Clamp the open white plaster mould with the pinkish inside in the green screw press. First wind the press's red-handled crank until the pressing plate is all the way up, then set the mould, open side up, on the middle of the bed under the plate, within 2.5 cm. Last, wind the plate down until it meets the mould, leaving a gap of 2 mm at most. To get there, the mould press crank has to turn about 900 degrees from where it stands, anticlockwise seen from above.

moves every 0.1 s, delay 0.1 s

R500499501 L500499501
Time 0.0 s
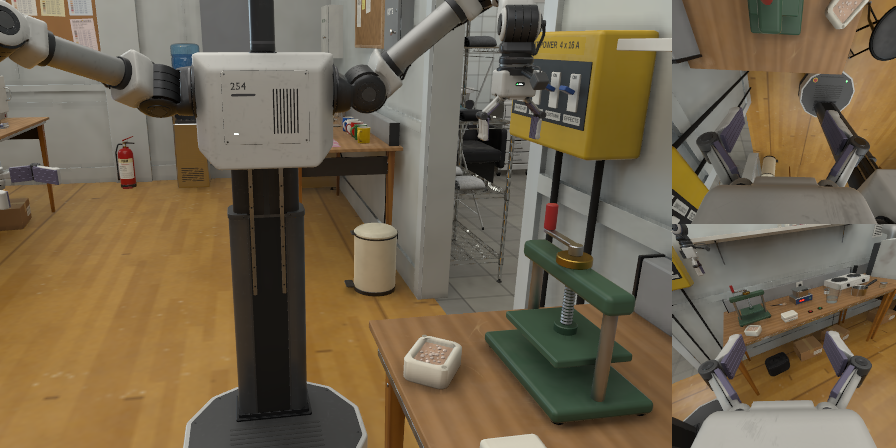C517 R390552456597507475475509404096e344495528 L588546536500600500401500484096e590466611

L500501500499499499500
L501503497497497499495
L503507492494494498500
R500499502 L505511487491491496496
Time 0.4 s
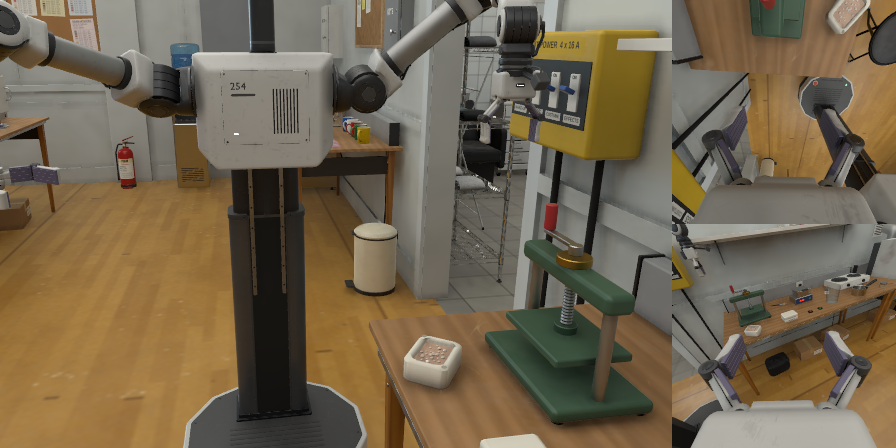C517 R390552456597507475475509404096e344495528 L588548534502600496402501480091e590467611

L506513483489489494500
L507514481488488493496
L507514481487487493500
L507515481487487494496
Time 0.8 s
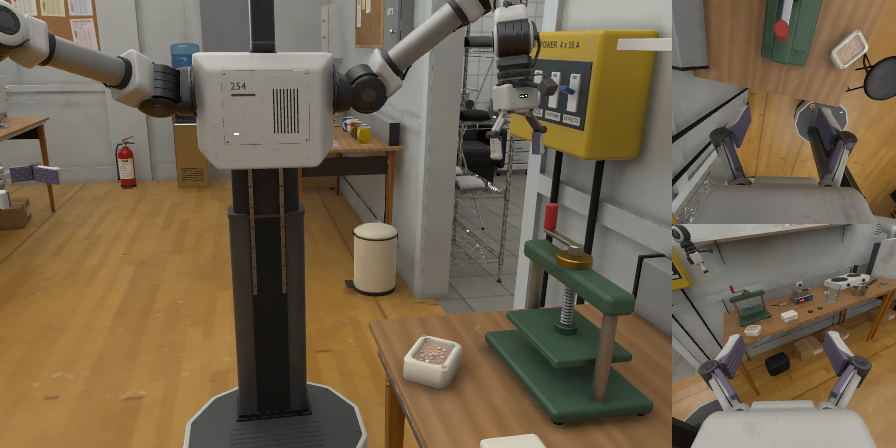C517 R390552456597507475475509404096e344495528 L591553527511598484406505466083e591467609

L506515481487487494500
L507514481487487494496
L507514480487487493500
L507514481487488493497
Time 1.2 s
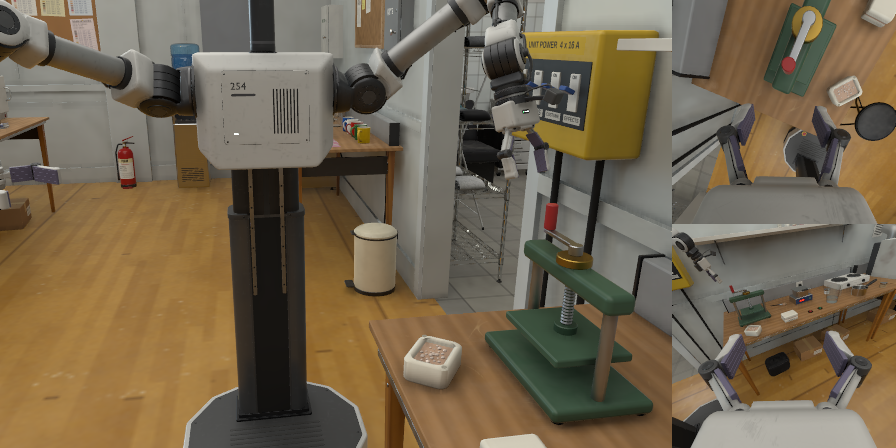C517 R390552456597507475475509404096e344495528 L594560519523593470415505448074e590468603

L506514482487488494500
L505512483488489495500
L504509487490491495500
L503506491493493496500
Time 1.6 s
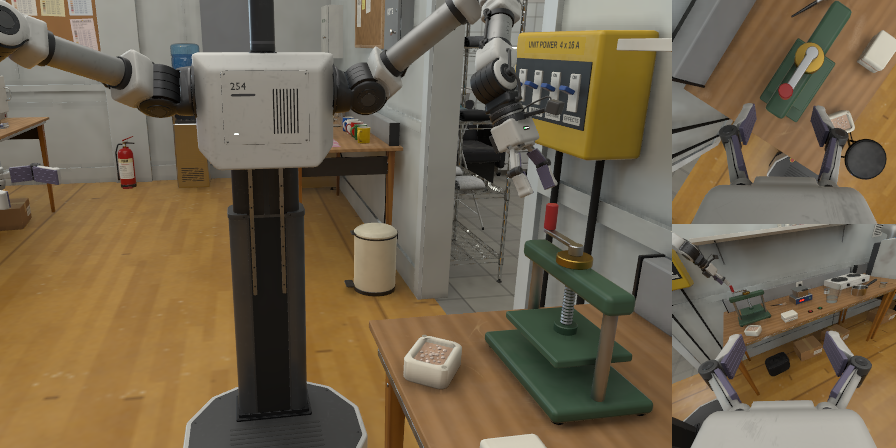C517 R390552456597507475475509404096e343495528 L596566510538584460426501433071e586468591

L502503496496496498500
hold
L501500501499500500500
hold
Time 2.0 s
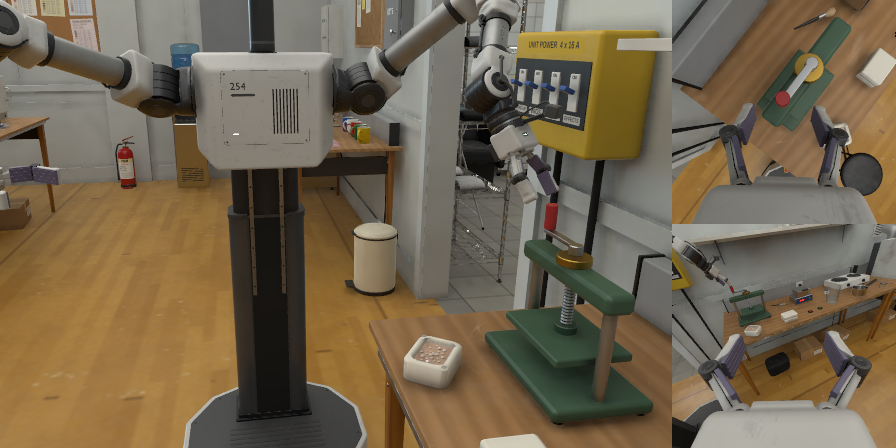C517 R390552456597507475475509404096e343495528 L596567509541581459428500430071e585468588

L501499501499500500493
L502502500
L504507498500500500485
L507514495
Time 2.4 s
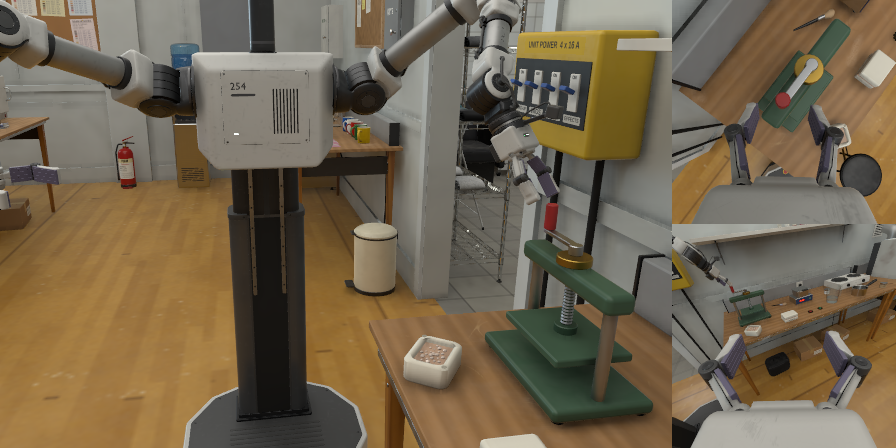C517 R390552456597507475475509404096e343495528 L597568508541581458428500430053e586469587

L510519491500500500492
L511520491
L509515494
L505508497
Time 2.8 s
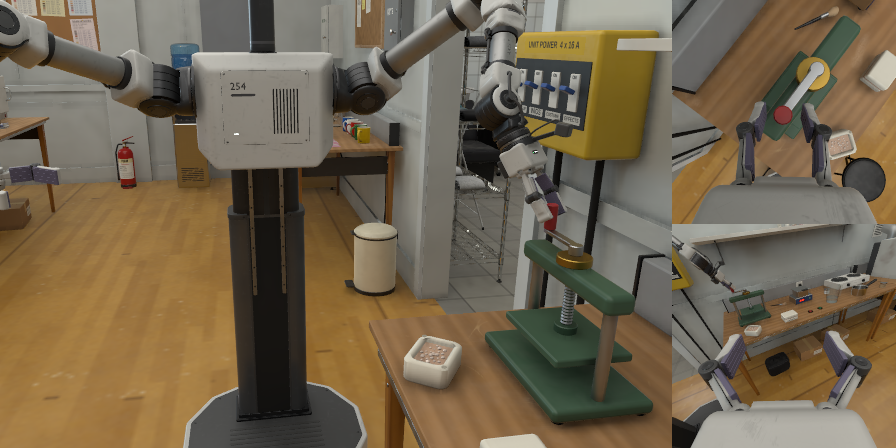C517 R390552456597507475475509404096e343495528 L601575505541581458428500430046e586473582

L502503500
hold
L499499502500501500460
L500499501500501500460
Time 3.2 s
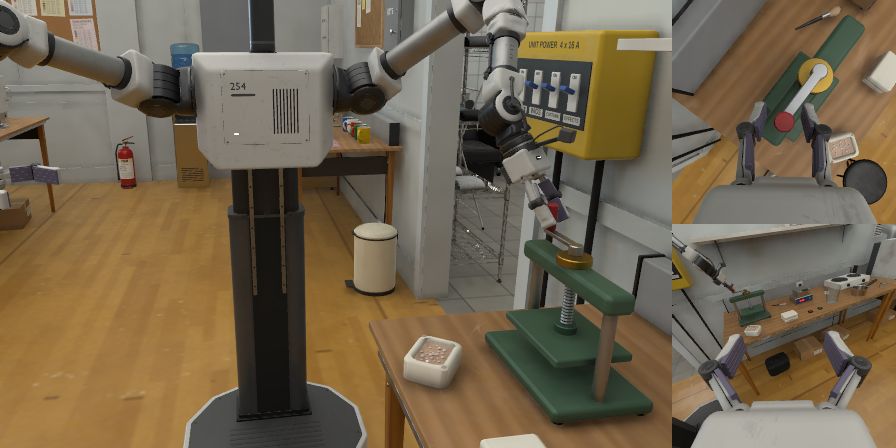C517 R390552456597507475475509404096e343495529 L602577504541581458428500430046e586474580

L500499501500500500460
L500499501500499500472
hold
hold
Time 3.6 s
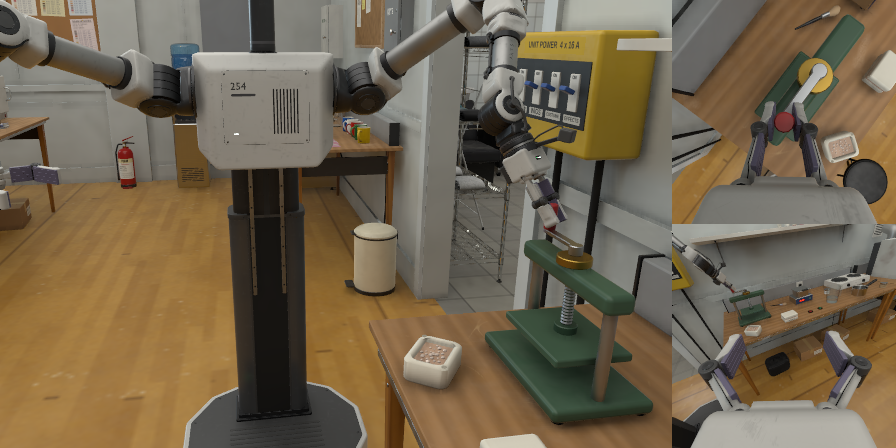C517 R390552456597507475475509404096e343495528 L602577504541581458428500430021e586474580

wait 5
L500498502
hold
hold
L498498502
L488498500
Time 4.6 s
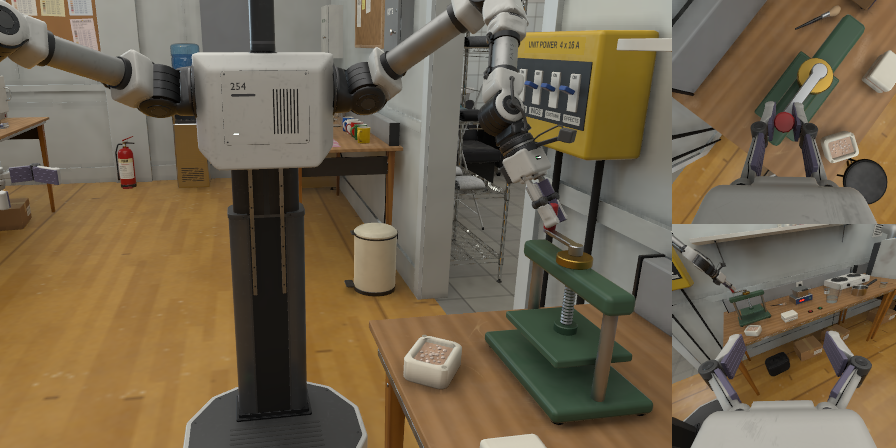C517 R390552456597507475475509404096e343495529 L602577504541581458428500430021e586474580

L476498496
L462498485
L456498473
L461498460
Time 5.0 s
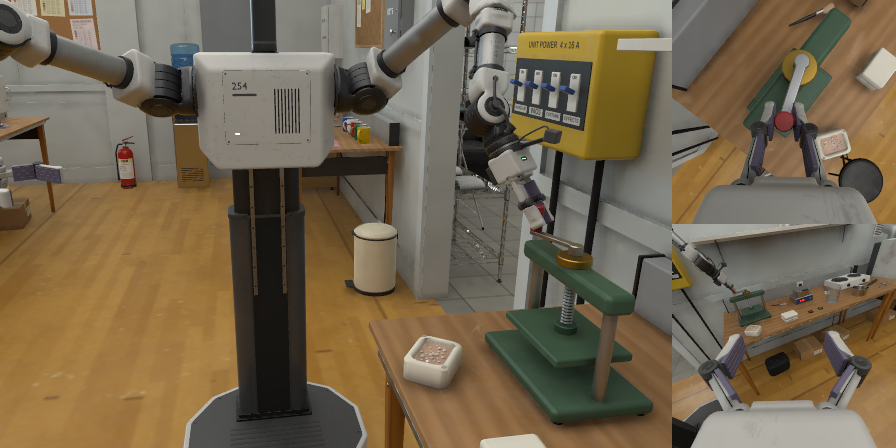C517 R390551456597508475475509404096e343495528 L592577500541581459429500429021e577470572

L471498450
L486498445
L500498444
L516498447
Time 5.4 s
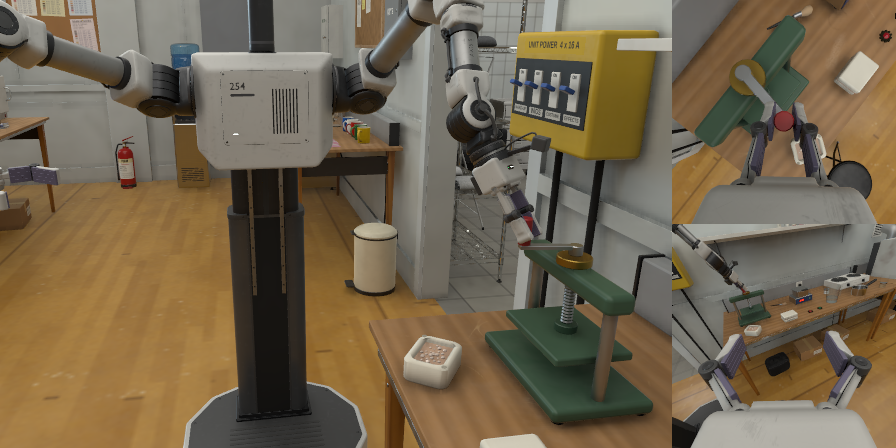C517 R389552456597507475475509404096e343495528 L583577480542582460430501429021e555470553

L529498450
L541498460
L550498470
L556498486
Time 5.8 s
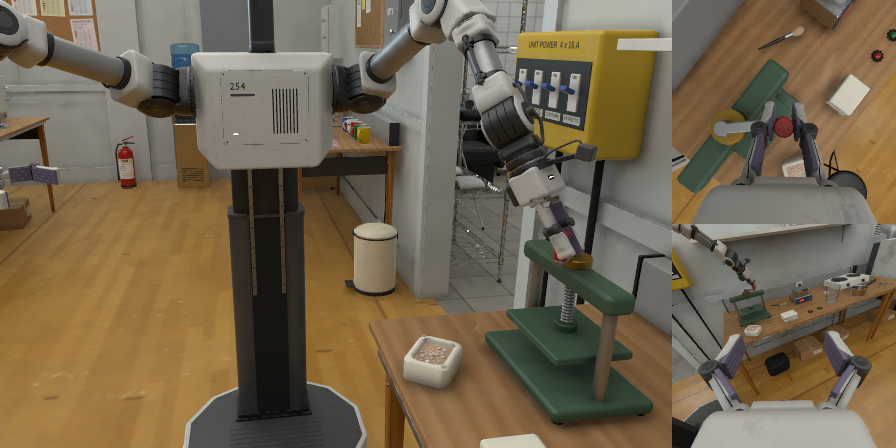C517 R389552456597507475475509404096e343495529 L597577460540582460429500430021e558485544

L559498501
L559498518
L555499535
L544499551
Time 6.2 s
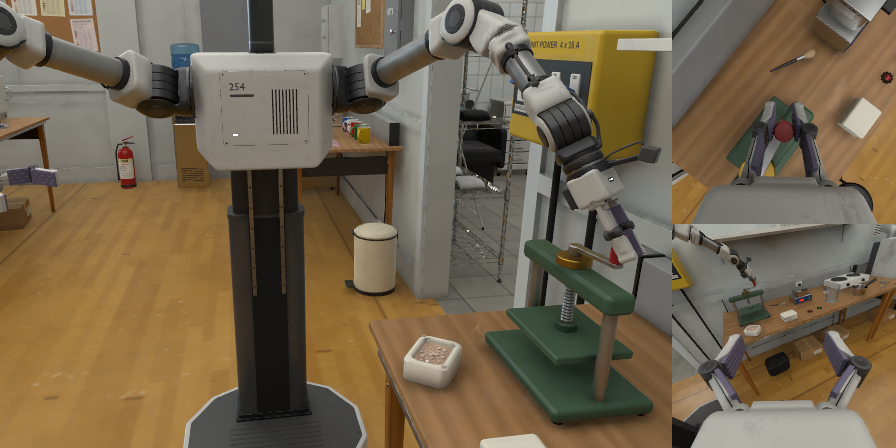C517 R390552455597507476475509404096e343495529 L620577462541581458429499430021e571491549

R500497505 L531499558
L514499562
L500499561
L484500557
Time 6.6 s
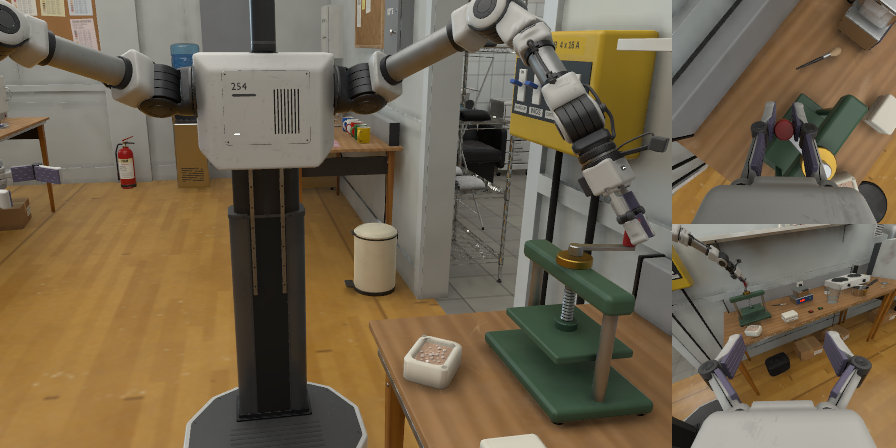C517 R390551456597507476475509404096e343495529 L629577483541581458429499430021e583486563

L472500553
R500499502 L460500546
L452500536
L447500524
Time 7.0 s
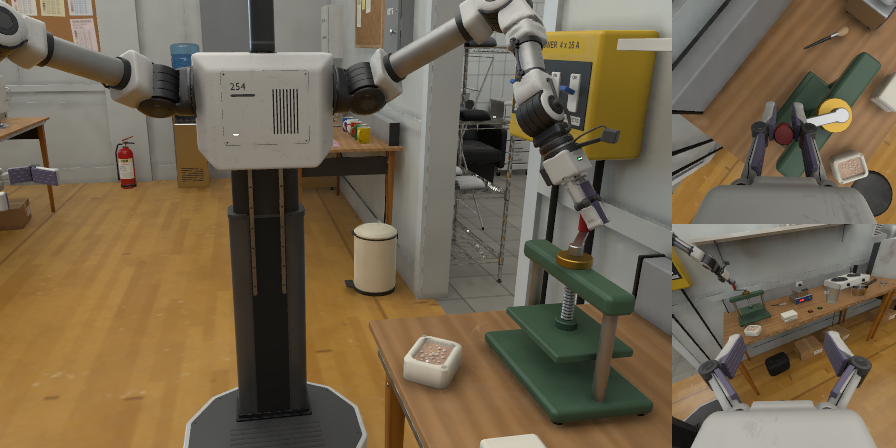C517 R389552456597507475475509404096e343495529 L617576500542580458429500430020e592480582

L444500515
R500497504 L445500501
L445500489
R496498503 L449500473
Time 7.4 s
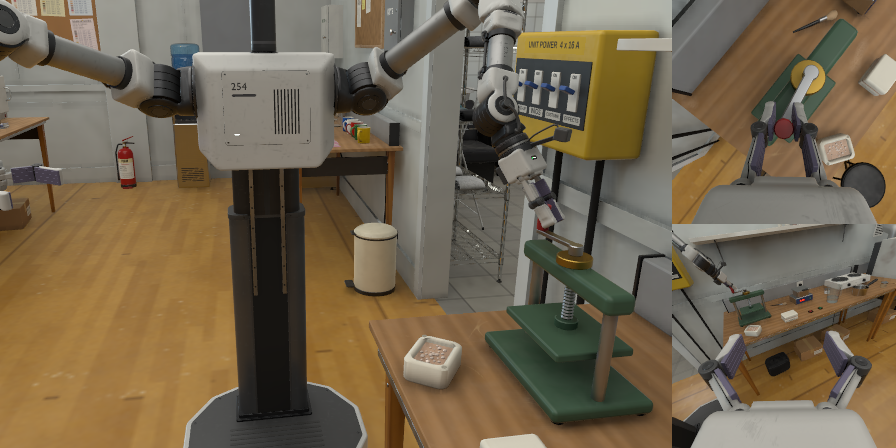C517 R391551456597508476475509404096e343495529 L595576500542580458429500429020e577470572

L458500461
R497501500 L472500449
L486500443
R500500500 L502500441
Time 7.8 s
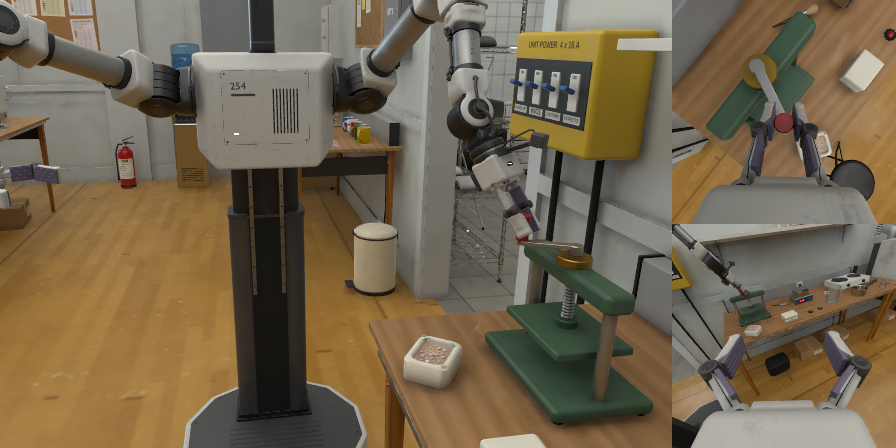C517 R390552456597507475475509404096e343495529 L583576485542582460430501429021e558469557

L517500445
L532500452
L542500462498502500500
L552499475
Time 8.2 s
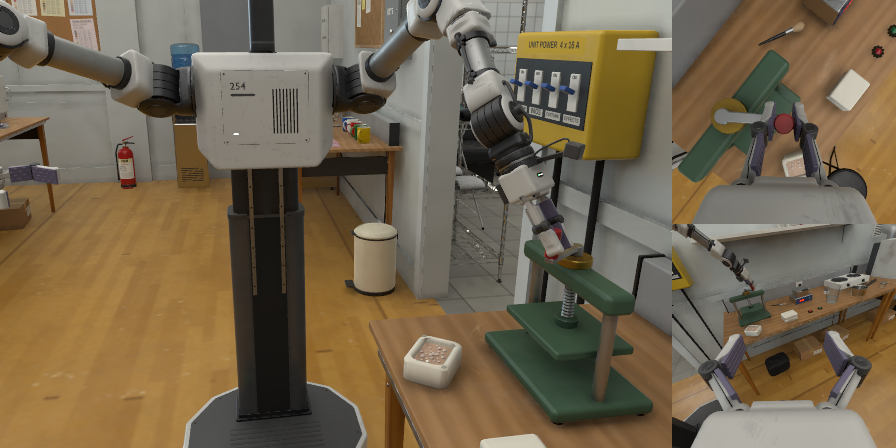C517 R389552456597507475475509404096e343495529 L591577464541582460429501429021e554480546

R502499501 L557499488
L559499505
R502497504 L557500521
R502497505 L551500539
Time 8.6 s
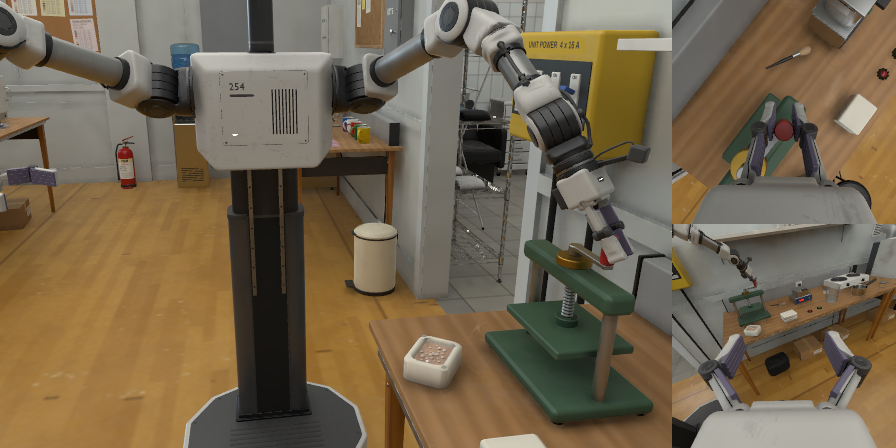C517 R389552455597507475475510404096e343495529 L613577458541581458429500430021e565490545

R502496505 L542499552
L527499560
R499498503 L511499559
R498500501 L495500558
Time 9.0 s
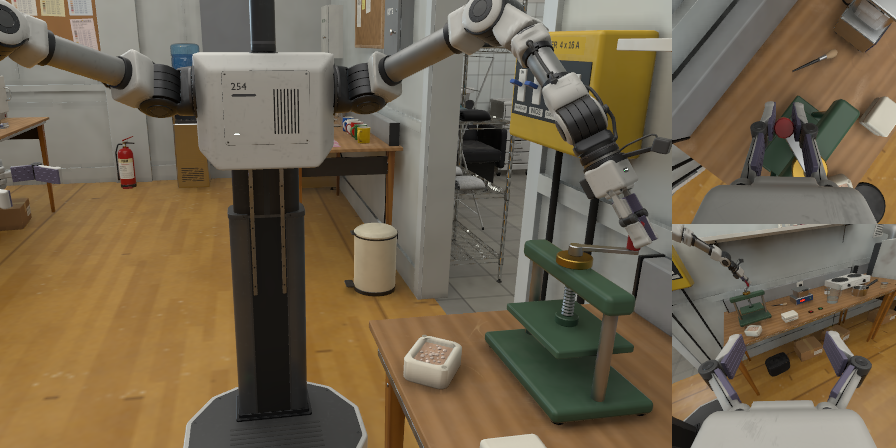C517 R390551456597507476475509404096e343495529 L629576481541581457428499430020e584486565

L483500557
L469501552
L459501543
L451501532
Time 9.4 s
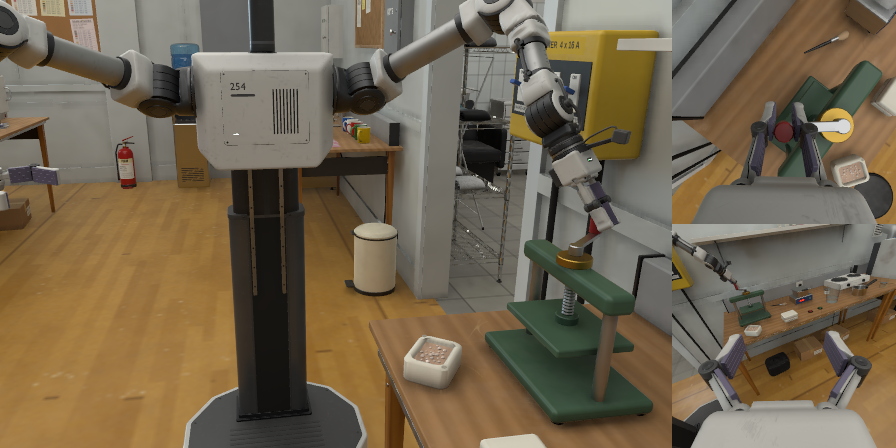C517 R390552456597507475475509404096e343495529 L620576498541580457428500430020e591481580

R500498503 L447501521
R500498503 L444501509
L444501497
L446500481
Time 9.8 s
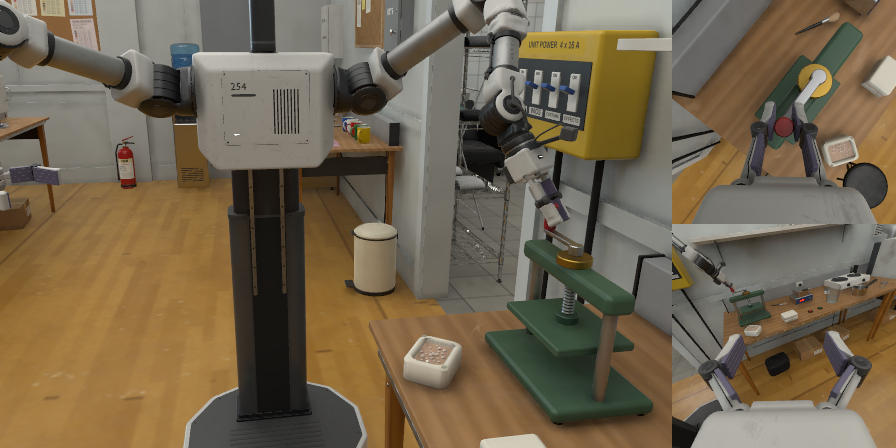C517 R391552456597507476475509404096e343495528 L598576502542580457429500430021e581471576

L452500469
R498500501 L464500456
R498500500 L476500445
L492500441
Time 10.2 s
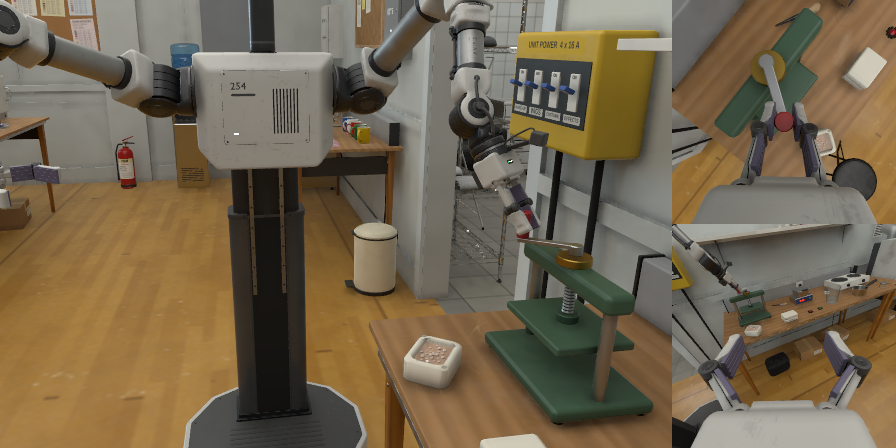C517 R389552456597507475475509404096e343495529 L583576486542582460429502429022e557469556

L506500441
R502499501 L522500448
L535500454
L545499466
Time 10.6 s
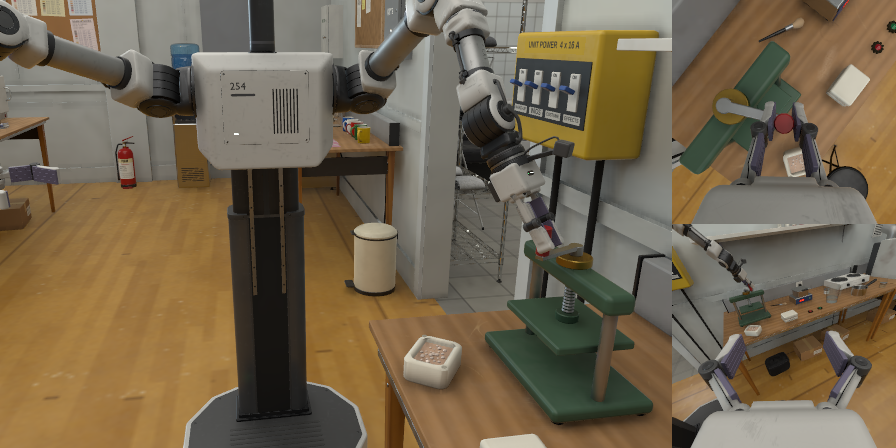C517 R389552456597507475475509404096e343495529 L590577465540582460429501430021e555480545

R502499501 L552499479
L547499493
R502498503 L538500503
R503497504 L522500509
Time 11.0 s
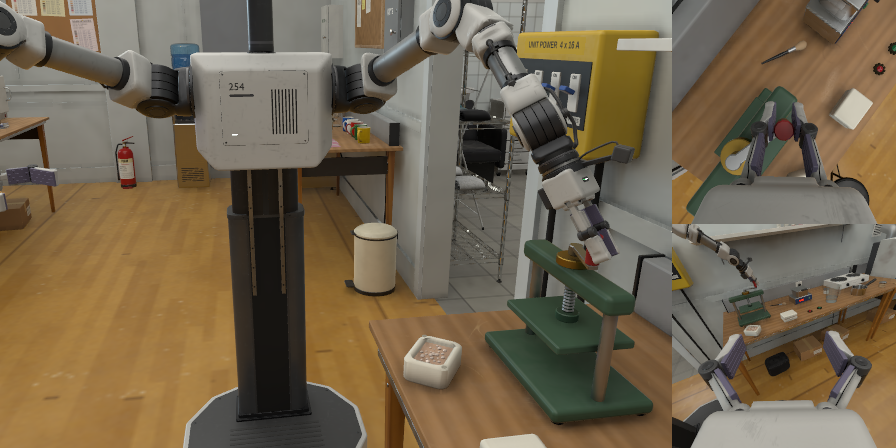C517 R389552455597507475475509404096e343495529 L608577458540581458428500430020e564489545

L509500510
hold
hold
L501500510500501500526
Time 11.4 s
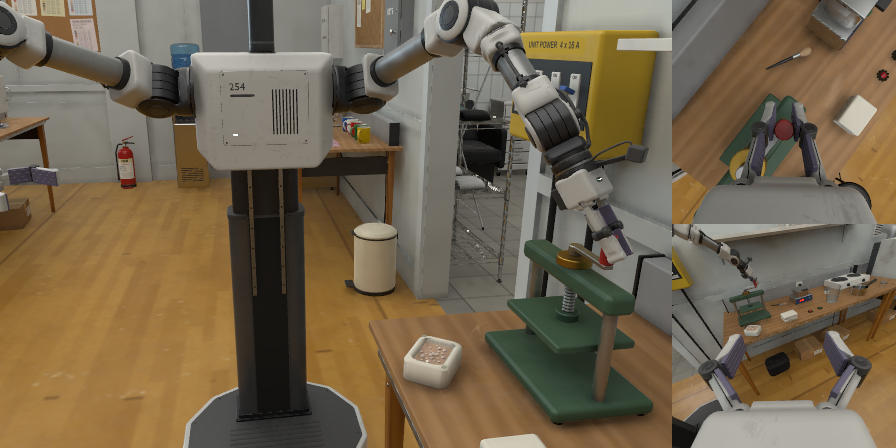C517 R390552455597507476475509404096e343495529 L610577458541581458429500430020e565490545

L500500510
L500500510
L499499503
R500500500 L498500500
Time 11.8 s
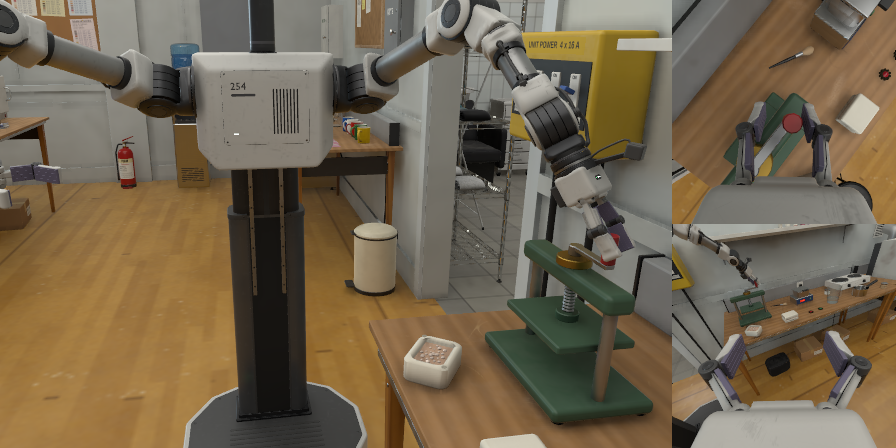C517 R390551457597507476475509404096e343495529 L611576461541581458429500430046e565489547

R499501498 L494494500
L490485506501500500500
L484475515501503501500
R501498504 L479473523501506502509
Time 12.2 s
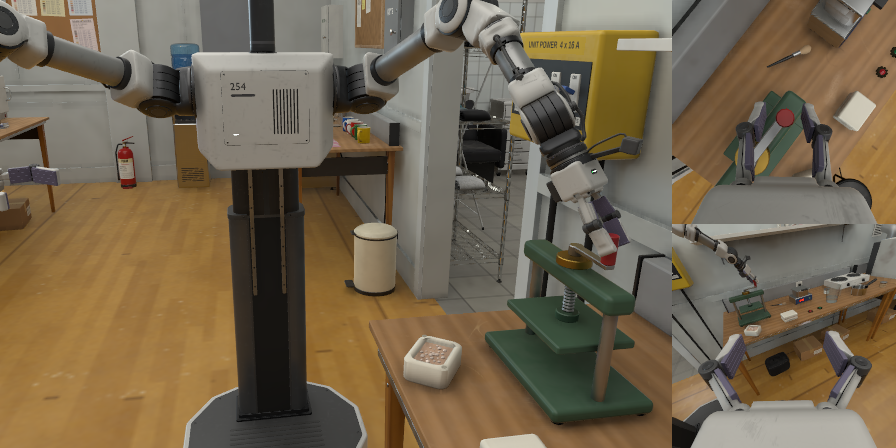C517 R390552455597507475475509404096e343495529 L606571462540581458427500431046e564483549

L474486524501512503500
L470503520501516503516
L469515517501519504500
L468519516501520504507
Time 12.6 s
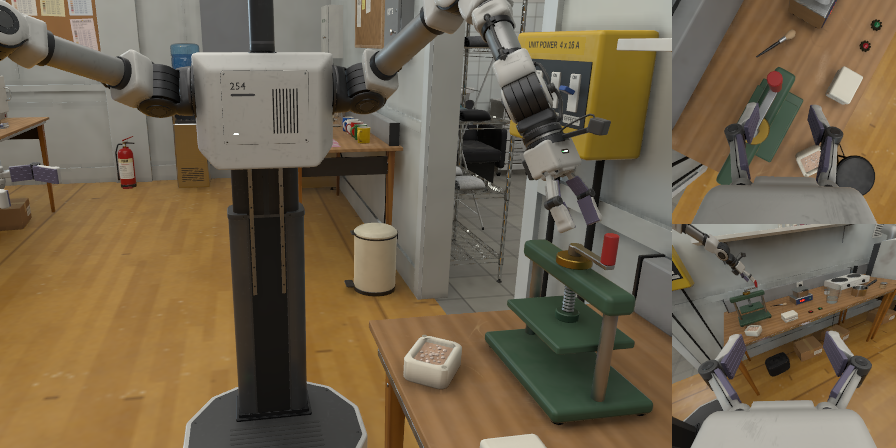C517 R390552456597507475475509404096e343495529 L595570470528583452415498448063e566475556

L467519517500520504500
R500498502 L466519519499520504508
R499498503 L466520521497520505500
L466522522496520505507
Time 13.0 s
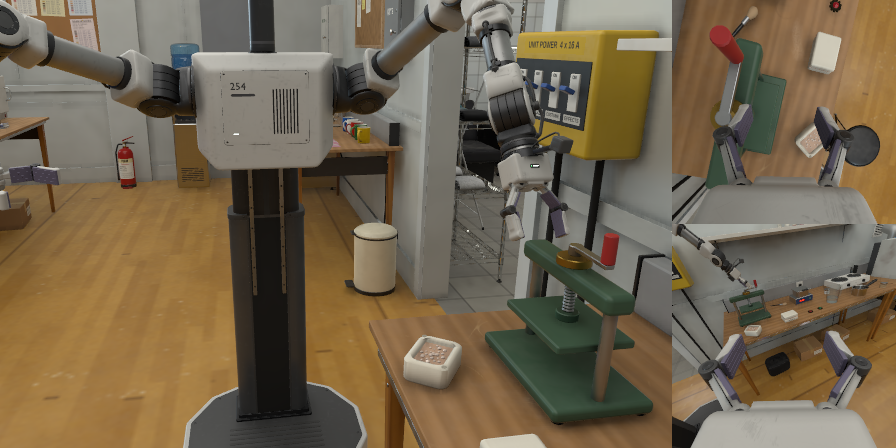C517 R390552456597507476475509404096e343495528 L583576475511584447405494470079e568474559

L466526524496520505500
L466531525495519505505
L467536527494519505500
L470539528493519504504
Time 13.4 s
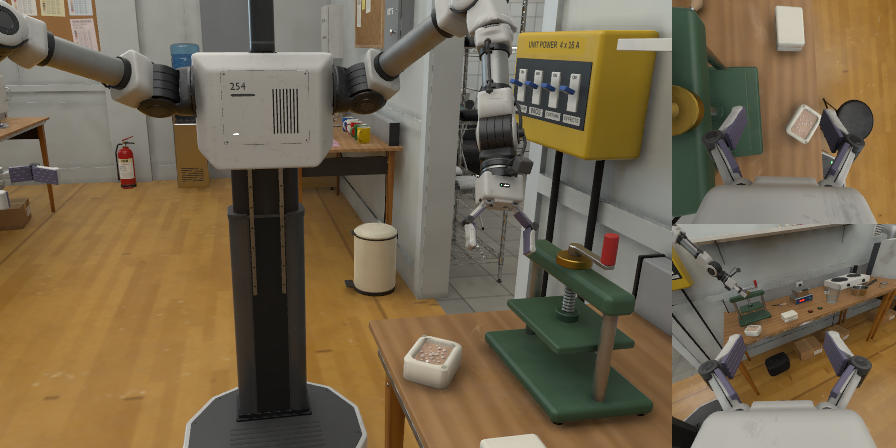C517 R390552456597507475475509404096e343495529 L570587483491580441401487497091e573477560

L473543529492519503500
L478547529491517502500
L482551529490516500500
L488552527490515498500
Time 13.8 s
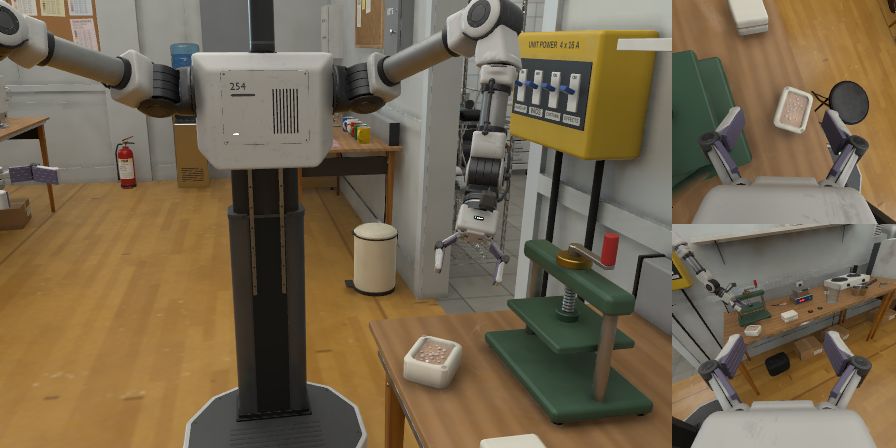C517 R390552456597507475475509404096e343495529 L560605493473573437404485524095e580490557

L491552526490514496500
L494548524490512494500
L496537519492509495500
L498523513495506496500
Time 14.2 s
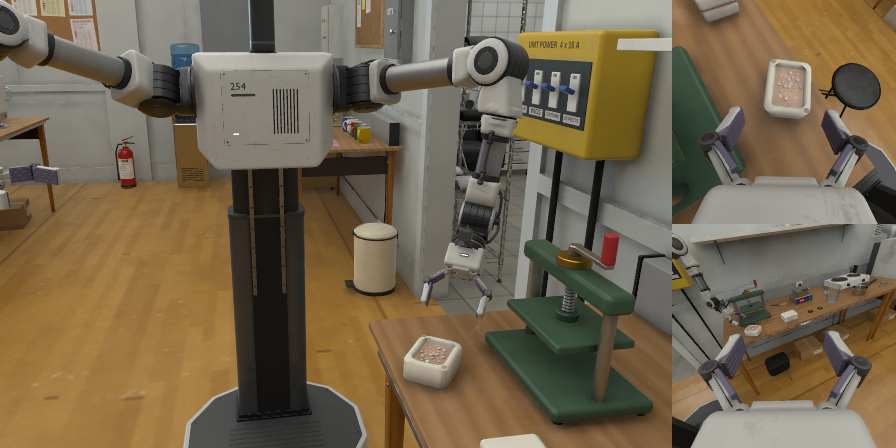C517 R390552456597507475475509404096e343495529 L556626503465565433410496543095e583510552

L499511507
L499504503499501499500
hold
L500499501
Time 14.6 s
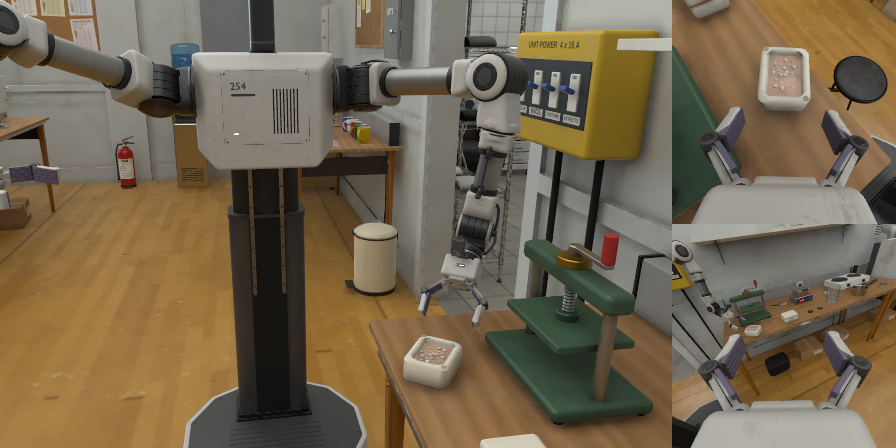C517 R390552456597507475475509404096e343495529 L556630505464564432412500547095e583517550

L500500500
L497503496
L493509491
L490516485
L489521480
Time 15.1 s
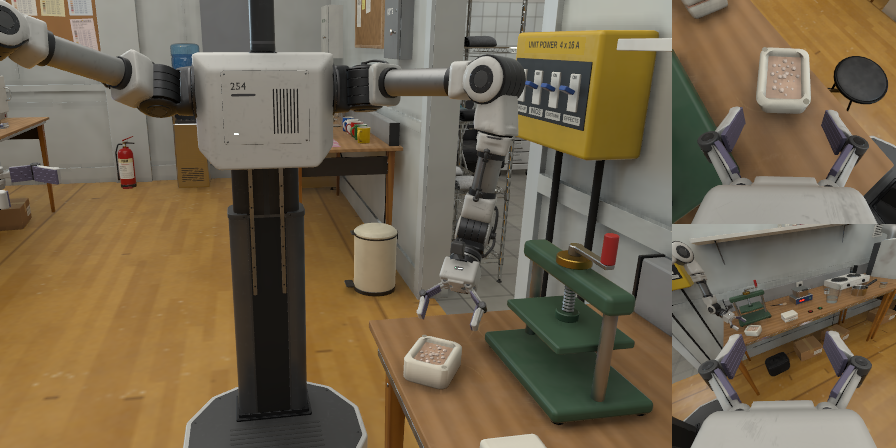C517 R390552456597507475475509404096e343495529 L554633502464564432411500547095e577521545

L489521481
L491517485
L494513490
L496510492
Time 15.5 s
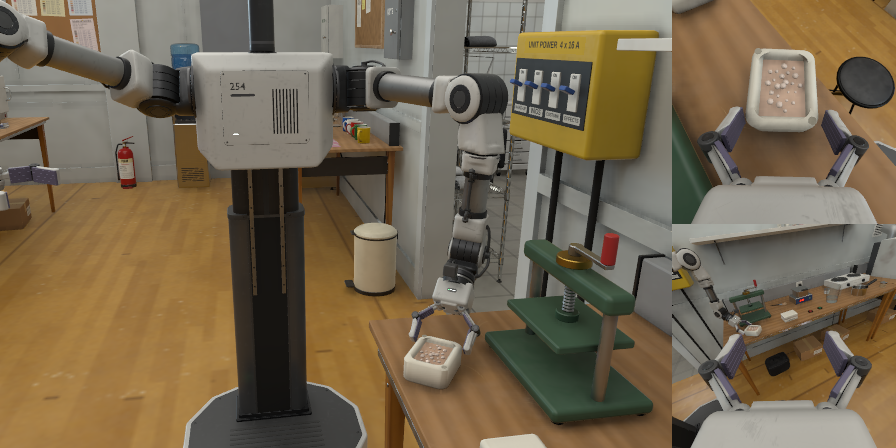C517 R390552456597507475475509404096e343495529 L550641495464564432412500547095e568529538

L498505495
hold
hold
L501499502500499500460
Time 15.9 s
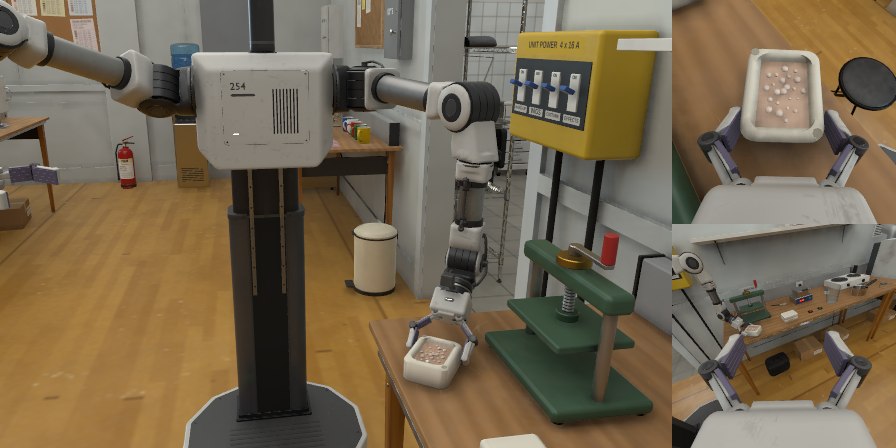C517 R389552456597507475475509404096e343495529 L549643493464564432411500547095e567530537

L501499502500499500460
L500500501500500500460
L500500501500500500490
L500500501500500500490
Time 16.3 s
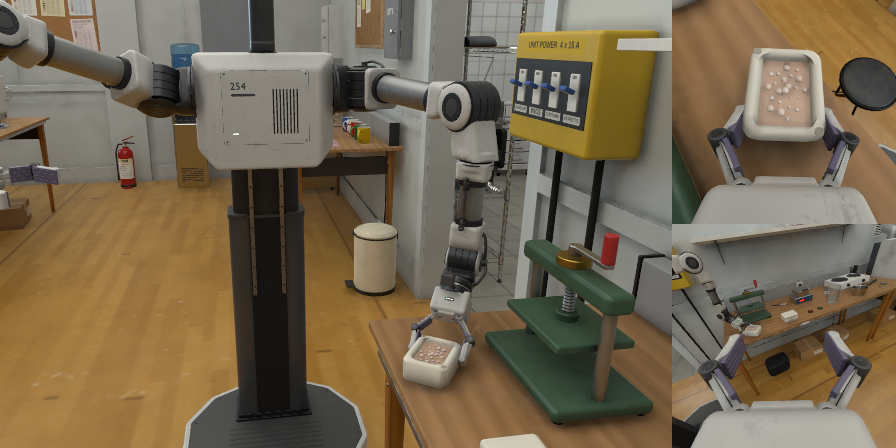C517 R390552456597507475475509404096e343495529 L549643493465564432411500546085e567530537

L500500501500500500490
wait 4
L500491501
L500482500500499500500
L503474497499494500500
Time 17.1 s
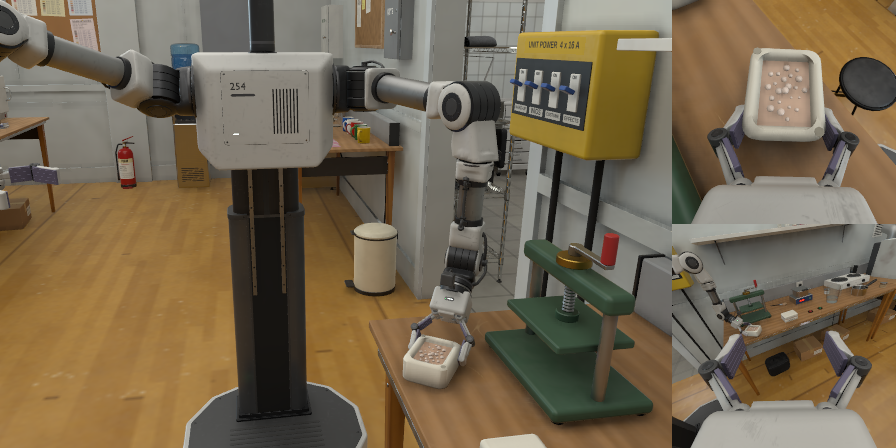C517 R390552456597507475475509404096e343495529 L549642493465565432411500546085e567527538

L507471498499488500500
L509478497499483501500
L510487496499481501500
L510495495499480500500
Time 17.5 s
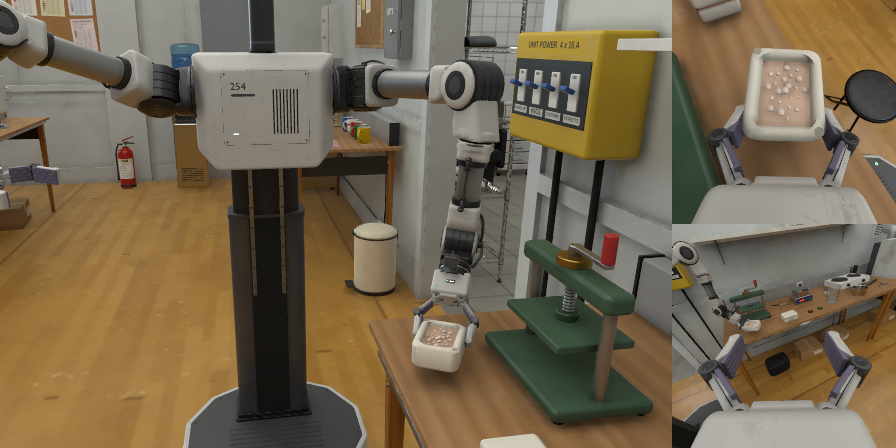C517 R390552456597507475475509404096e343495529 L551633492476565428405500531085e567519538

L511497495499480500500
L510498496499480500500
L510498497499480500500
L510498497499480500500
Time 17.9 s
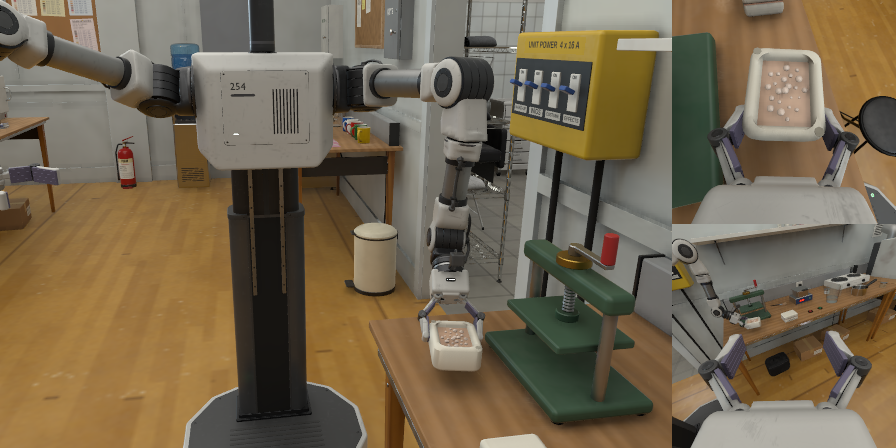C517 R390552456597507475475509404096e343495529 L556632489500565424400500499085e559519534

L510498496499480500500
L510499496499480500500
L511499496499480500500
L511499496499480499500
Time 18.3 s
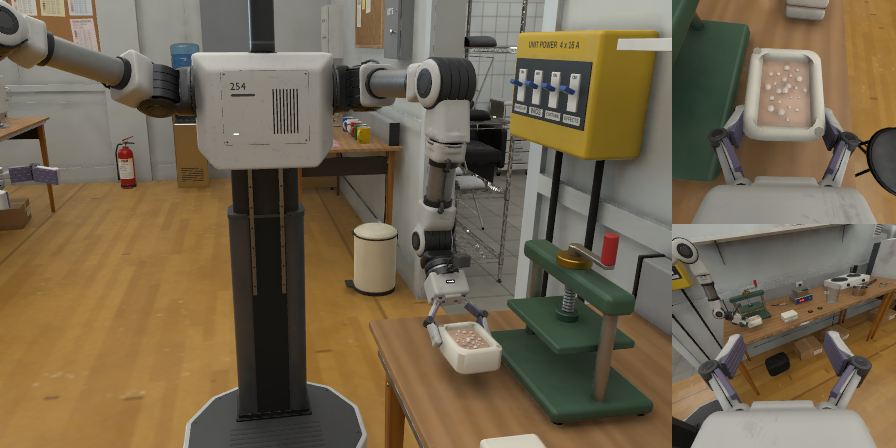C517 R390552456597507475475509404096e343495529 L561633487522565427404500471085e550519530

L510498496499480499500
L510498496499479499500
L509498497499480500500
L510498496499480500500
